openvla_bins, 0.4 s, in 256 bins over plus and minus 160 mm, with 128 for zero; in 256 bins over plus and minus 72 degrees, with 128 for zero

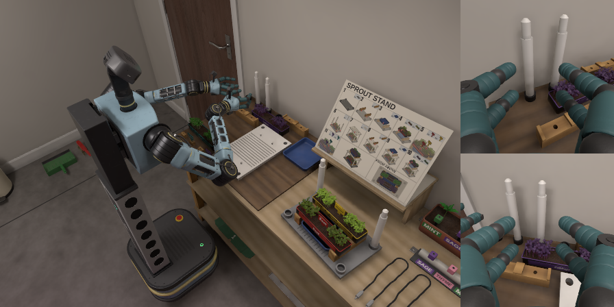R 69 -279 1756, 65 -43 63, 76 39 -52, 47, tips 19 -32 130, 19 31 131, -19 31 131, -19 -31 131. L 21 -356 1882, 97 -9 22, 23 67 -71, 46, tips 19 31 131, 19 -31 131, -19 -31 131, -19 31 131. Base. Camera 1254, -10 -71 -70

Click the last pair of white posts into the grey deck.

148 119 146 128 128 128 106 128 128 128 128 128 128 128 128 128 128 128 128 128 128 128 128 128 128 105 128 128 128 128 128 128 128 128 128 128 128 128 128 128 128
